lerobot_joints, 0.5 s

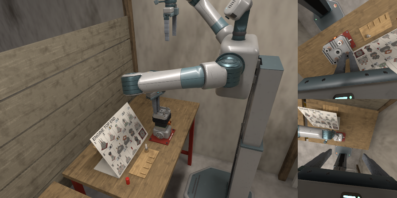R joints 134 24 -90 103 -47 98 -98, 438 -61 705, 0 0 -100, 0 -100 0, 128. L joints 88 29 -108 118 -101 74 -111, 493 100 238, 0 0 -100, 37 93 0, 14. Torso joints 924. Base. Camera 50 1110 977, 38 -78 -50, -91 -40 -6
{"right_j1.pos": 133.5, "right_j2.pos": 24.1, "right_j3.pos": -90.3, "right_j4.pos": 102.8, "right_j5.pos": -47.1, "right_j6.pos": 97.5, "right_j7.pos": -98.4, "right_grip.pos": 100, "left_j1.pos": 88.2, "left_j2.pos": 29.3, "left_j3.pos": -108.4, "left_j4.pos": 117.7, "left_j5.pos": -100.9, "left_j6.pos": 73.6, "left_j7.pos": -111.3, "left_grip.pos": 11, "t1.pos": 923.5, "forward.pos": 0.0, "left.pos": 0.0, "turn_left.pos": 0.0}

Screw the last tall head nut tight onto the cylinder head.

{"right_j1.pos": 133.5, "right_j2.pos": 24.1, "right_j3.pos": -90.3, "right_j4.pos": 102.8, "right_j5.pos": -47.1, "right_j6.pos": 97.5, "right_j7.pos": -98.4, "right_grip.pos": 100, "left_j1.pos": 88.3, "left_j2.pos": 29.3, "left_j3.pos": -108.4, "left_j4.pos": 117.4, "left_j5.pos": -100.7, "left_j6.pos": 73.6, "left_j7.pos": -112.2, "left_grip.pos": 19, "t1.pos": 923.6, "forward.pos": 0.1, "left.pos": 0.0, "turn_left.pos": 0.0}
